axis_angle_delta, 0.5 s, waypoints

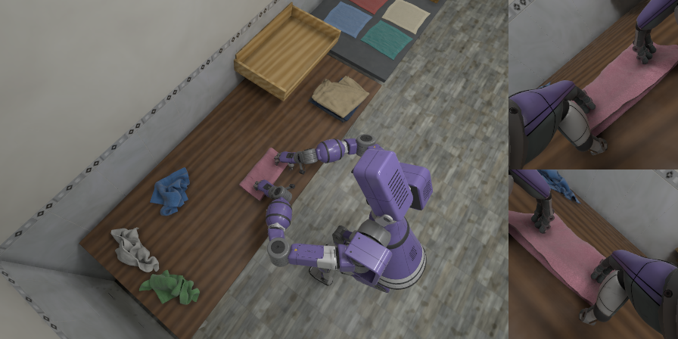R 586 -100 34, 5 1 -100, 97 23 5, 62, tips 15 8 124, 21 85 125, 4 85 125, -13 85 122. L 578 83 34, 5 -1 -100, -99 13 -5, 62, tips 15 -9 124, 21 -86 126, 4 -85 125, -13 -86 121. Base. Camera 305 587 1583, 23 -33 -91, -79 -61 2

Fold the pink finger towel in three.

right position: 0.1 0.0 -1.2; rotation: -0.07 -0.93 -0.36 0.1; thumb: 0.0 0.0 0.0; index: 0.0 0.0 0.0; middle: 0.0 0.0 0.0; ring: 0.0 0.0 0.0
left position: 0.0 0.0 -1.2; rotation: -0.52 -0.84 -0.19 0.1; gripper: 6.2; thumb: 0.0 0.1 0.0; index: 0.0 0.1 0.0; middle: 0.0 0.0 0.0
base: 0.0 0.0 0.0
